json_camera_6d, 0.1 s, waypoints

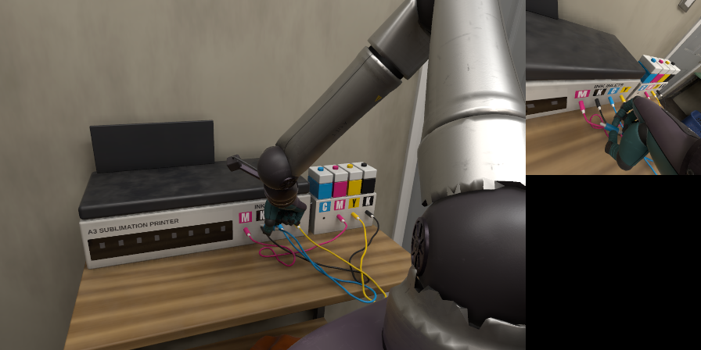R 21 130 805, -21 88 42, 43 -30 85, 0, tips 17 36 105, 19 56 107, 7 45 63, -10 42 56, -22 42 51. Base. Camera 1296, 2 -94 -35
{"arm": {"position": [0.021, 0.130, 0.805], "rotation": [-0.877, -0.361, 0.318, 0.433, -0.303, 0.849], "gripper": 0.000, "thumb": [0.017, 0.036, 0.105], "index": [0.019, 0.056, 0.107], "middle": [0.007, 0.045, 0.063], "ring": [-0.010, 0.042, 0.056], "little": [-0.022, 0.042, 0.051]}, "base": [0.000, 0.000, 0.000]}

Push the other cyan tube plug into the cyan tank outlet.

{"arm": {"position": [0.094, 0.123, 0.843], "rotation": [-0.683, -0.441, 0.583, 0.714, -0.231, 0.661], "gripper": 0.001, "thumb": [0.019, 0.051, 0.096], "index": [0.022, 0.041, 0.098], "middle": [0.007, 0.045, 0.063], "ring": [-0.010, 0.041, 0.056], "little": [-0.021, 0.041, 0.052]}, "base": [0.000, 0.000, 0.001]}
